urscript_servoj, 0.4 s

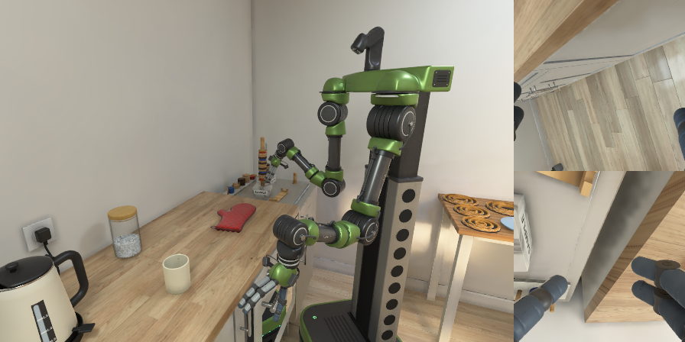R joints 46 -10 139 -14 -88 -120, 357 -476 1012, 47 2 -88, 16 98 10, 55, tips 0 -37 145, 12 36 147, -12 36 146. L joints 26 14 98 0 -110 0, 582 464 935, 61 29 -74, -66 -32 -68, 126, tips 0 75 145, 12 -74 147, -12 -74 147. Torso joints 666. Base. Camera 704 1064 1513, -17 -94 -28, -98 18 -1
servoj([0.8086, -0.1801, 2.4206, -0.2387, -1.5346, -2.1009]) # right
rq_move(143) # right
set_thumb([0.000, -0.037, 0.145]) # right
set_index([0.012, 0.036, 0.147]) # right
set_middle([-0.012, 0.036, 0.146]) # right
servoj([0.4531, 0.2425, 1.7176, 0.0033, -1.9140, -0.0014]) # left
rq_move(0) # left
set_thumb([0.000, 0.075, 0.145]) # left
set_index([0.012, -0.074, 0.147]) # left
set_middle([-0.012, -0.074, 0.147]) # left
set_torso([0.666])
set_base([0.000, 0.000, 0.0000])

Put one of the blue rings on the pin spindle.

servoj([0.6683, 0.0136, 2.1718, -0.5501, -1.6324, -1.7506]) # right
rq_move(144) # right
set_thumb([0.000, -0.036, 0.146]) # right
set_index([0.012, 0.035, 0.147]) # right
servoj([0.4534, 0.2422, 1.7184, 0.0035, -1.9142, -0.0016]) # left
